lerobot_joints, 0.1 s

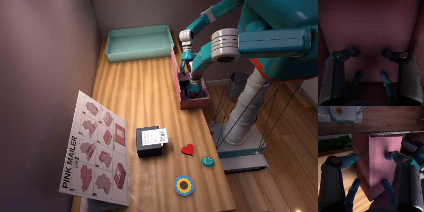R joints 29 45 -47 108 73 -64 4, 379 -138 72, 1 57 -82, 71 58 41, 70, tips 0 -41 123, 44 0 123, 0 42 123, -41 0 123. L joints 94 8 -124 83 -81 39 -47, 383 25 15, 0 1 -100, -71 -71 -1, 60, tips 0 37 123, 37 0 123, 0 -37 123, -36 0 123. Torso joints 492. Base. Camera 605 751 795, -2 -66 -75, -99 9 -6
{"right_j1.pos": 28.9, "right_j2.pos": 45.3, "right_j3.pos": -46.6, "right_j4.pos": 107.6, "right_j5.pos": 72.9, "right_j6.pos": -63.9, "right_j7.pos": 3.5, "right_grip.pos": 56, "right_thumb_x.pos": 0.0, "right_thumb_y.pos": -41.3, "right_thumb_z.pos": 122.9, "right_index_x.pos": 43.9, "right_index_y.pos": 0.0, "right_index_z.pos": 123.4, "right_middle_x.pos": 0.0, "right_middle_y.pos": 42.4, "right_middle_z.pos": 123.1, "right_ring_x.pos": -41.3, "right_ring_y.pos": 0.0, "right_ring_z.pos": 123.3, "left_j1.pos": 93.7, "left_j2.pos": 8.5, "left_j3.pos": -124.1, "left_j4.pos": 83.0, "left_j5.pos": -81.2, "left_j6.pos": 39.4, "left_j7.pos": -46.8, "left_grip.pos": 48, "left_thumb_x.pos": 0.0, "left_thumb_y.pos": 36.6, "left_thumb_z.pos": 123.1, "left_index_x.pos": 37.2, "left_index_y.pos": 0.0, "left_index_z.pos": 122.9, "left_middle_x.pos": 0.0, "left_middle_y.pos": -37.3, "left_middle_z.pos": 123.1, "left_ring_x.pos": -36.5, "left_ring_y.pos": 0.0, "left_ring_z.pos": 123.1, "t1.pos": 492.4, "forward.pos": 0.0, "left.pos": 0.0, "turn_left.pos": 0.0}

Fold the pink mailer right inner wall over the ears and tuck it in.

{"right_j1.pos": 31.1, "right_j2.pos": 44.6, "right_j3.pos": -48.4, "right_j4.pos": 107.2, "right_j5.pos": 69.9, "right_j6.pos": -66.8, "right_j7.pos": 6.8, "right_grip.pos": 56, "right_thumb_x.pos": 0.0, "right_thumb_y.pos": -41.4, "right_thumb_z.pos": 122.9, "right_index_x.pos": 41.6, "right_index_y.pos": 0.0, "right_index_z.pos": 123.7, "right_middle_x.pos": 0.0, "right_middle_y.pos": 42.4, "right_middle_z.pos": 123.1, "right_ring_x.pos": -41.6, "right_ring_y.pos": 0.0, "right_ring_z.pos": 123.3, "left_j1.pos": 92.2, "left_j2.pos": 7.7, "left_j3.pos": -124.8, "left_j4.pos": 81.5, "left_j5.pos": -81.5, "left_j6.pos": 39.0, "left_j7.pos": -47.1, "left_grip.pos": 48, "left_thumb_x.pos": 0.0, "left_thumb_y.pos": 37.5, "left_thumb_z.pos": 123.3, "left_index_x.pos": 46.6, "left_index_y.pos": 0.0, "left_index_z.pos": 124.9, "left_middle_x.pos": 0.0, "left_middle_y.pos": -37.2, "left_middle_z.pos": 123.4, "left_ring_x.pos": -36.6, "left_ring_y.pos": 0.0, "left_ring_z.pos": 124.9, "t1.pos": 491.6, "forward.pos": 0.1, "left.pos": 0.0, "turn_left.pos": 0.0}
